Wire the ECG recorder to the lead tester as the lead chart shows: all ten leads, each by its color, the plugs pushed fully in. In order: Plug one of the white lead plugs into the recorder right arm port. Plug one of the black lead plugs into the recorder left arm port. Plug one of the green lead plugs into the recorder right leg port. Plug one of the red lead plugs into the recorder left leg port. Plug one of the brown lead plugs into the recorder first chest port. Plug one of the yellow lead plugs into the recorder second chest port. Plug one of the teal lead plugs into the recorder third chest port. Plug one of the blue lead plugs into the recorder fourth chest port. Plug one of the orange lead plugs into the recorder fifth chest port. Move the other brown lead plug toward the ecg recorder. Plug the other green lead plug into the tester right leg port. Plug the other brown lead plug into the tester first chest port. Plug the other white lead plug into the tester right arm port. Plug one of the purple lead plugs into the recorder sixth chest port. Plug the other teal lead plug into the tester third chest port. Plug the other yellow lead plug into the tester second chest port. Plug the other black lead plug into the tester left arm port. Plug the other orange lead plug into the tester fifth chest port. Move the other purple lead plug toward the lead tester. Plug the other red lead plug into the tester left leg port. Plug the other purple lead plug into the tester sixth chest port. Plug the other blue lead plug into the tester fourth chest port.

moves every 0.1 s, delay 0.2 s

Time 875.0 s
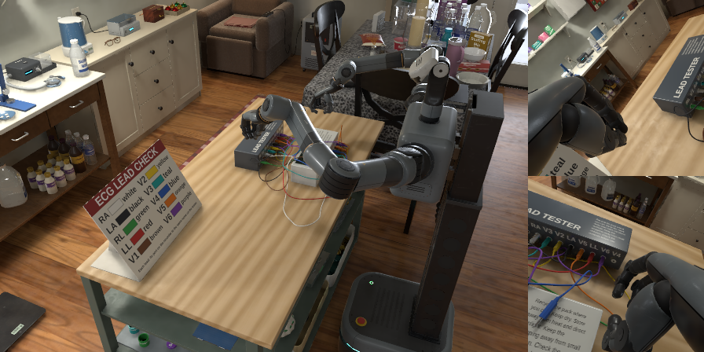C534 R565739723497594467414515549011t517527607i526566609m506544575r487541567e674674717 L493704618488598516559520422000t516458624i524447625m506448625r487448621e551678510

hold
hold
hold
hold
hold
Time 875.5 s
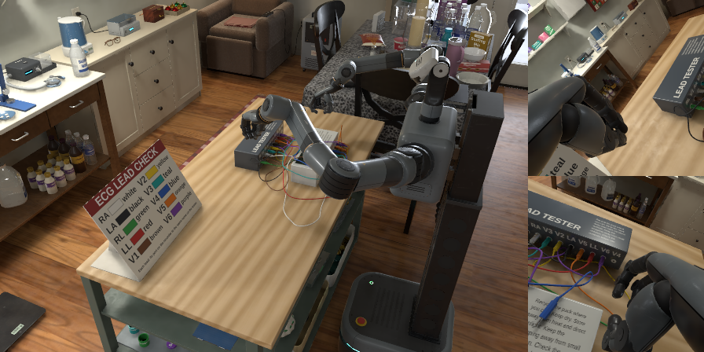C534 R565739723498594467414515549011t517527607i526566609m506544575r487541567e674674717 L493704618488598516559520422000t516458624i524447625m506448625r487448621e551678510

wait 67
R499490495500502500500
R497481491500504500500
R497484491500510500500
R498493493500517500500
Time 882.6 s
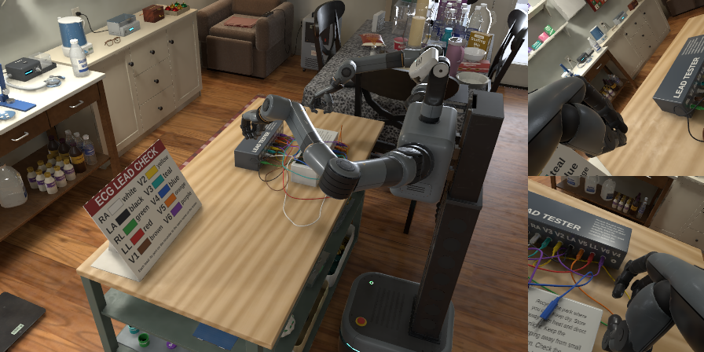C534 R565737722497594467415515550011t517527607i526566609m506544575r487541567e674674717 L493704618488598516559520422000t516458624i524447625m506448625r487448621e551678510

R499498495500520500500
R499499495500521500500
R499498495501522500500
R499499495501523500500
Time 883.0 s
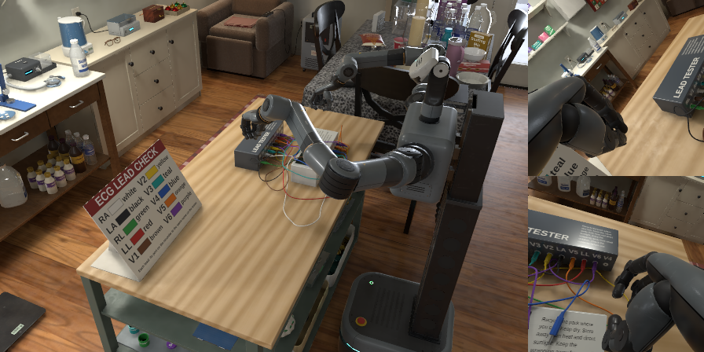C534 R564733719490594469428515567011t517527607i526566609m506544575r487541567e675673717 L493704618488598516559520422000t516458624i524447625m506448625r487448621e551678510

R499499494500525500500
R499499494500526500500
R499500494501527500500
R499500494501529501500e476504508
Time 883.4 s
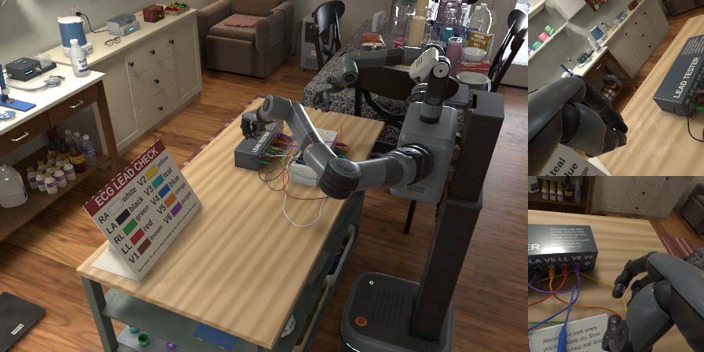C534 R563733717480595474455515588011t517527607i526566609m506544575r487541567e672673718 L493704618488598516559520422000t516458624i524447625m506448625r487448621e551678510

R498500493500531501500e469504508
R498500492500532500500
R498501492500533499500
R498501493500534499500
